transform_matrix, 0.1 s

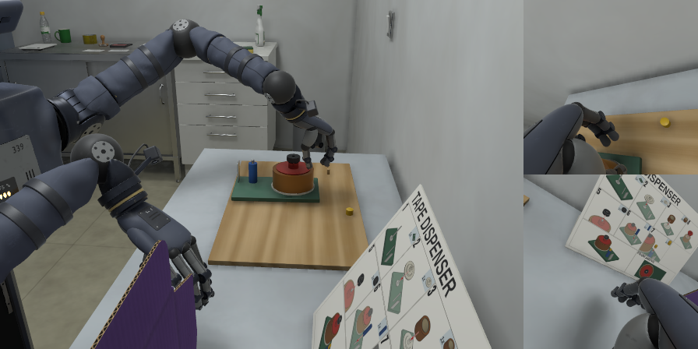R 539 -61 118, 0 0 -100, 100 0 0, 96, tips 15 -12 123, 21 106 124, 4 106 125, -13 107 122, -28 104 102. L 586 475 131, -1 1 -100, -58 -82 0, 31, tips 15 -24 124, 23 -70 125, 7 -70 126, -10 -40 66, -22 -39 59. Base. Camera 918 -535 556, -40 83 -40, 90 43 -1
right matrix: 0.000 1.000 0.001 0.539 1.000 0.000 -0.001 -0.061 -0.001 0.001 -1.000 0.118; gripper: 0.096; thumb: 0.015 -0.012 0.123; index: 0.021 0.106 0.124; middle: 0.004 0.106 0.125; ring: -0.013 0.107 0.122; little: -0.028 0.104 0.102
left matrix: 0.816 -0.578 -0.013 0.586 -0.578 -0.816 0.006 0.475 -0.014 0.003 -1.000 0.131; gripper: 0.031; thumb: 0.015 -0.024 0.124; index: 0.023 -0.070 0.125; middle: 0.007 -0.070 0.126; ring: -0.010 -0.040 0.066; little: -0.022 -0.039 0.059
base: 0.000 0.000 0.000

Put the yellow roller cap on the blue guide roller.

right matrix: 0.000 1.000 0.000 0.539 1.000 0.000 0.000 -0.061 0.000 0.000 -1.000 0.118
left matrix: 0.762 -0.647 -0.004 0.633 -0.647 -0.762 0.004 0.470 -0.006 0.000 -1.000 0.112; little: -0.022 -0.039 0.060
